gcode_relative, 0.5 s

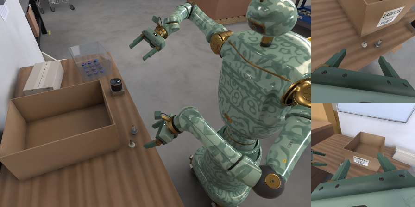R 517 -293 345, 89 28 -35, 39 -87 30, 81. L 580 19 131, 54 -45 -72, -64 -77 0, 98. Camera 752 497 779, -27 -68 -68, -93 38 0

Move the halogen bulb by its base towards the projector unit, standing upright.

T1 G91 G1 X24.8 Y54.2 Z-103.2 A0.4 B12.2 C4.2 S65.0
T2 G91 G1 X-15.6 Y45.4 Z13.9 A0.1 B0.0 C-0.2 S109.7
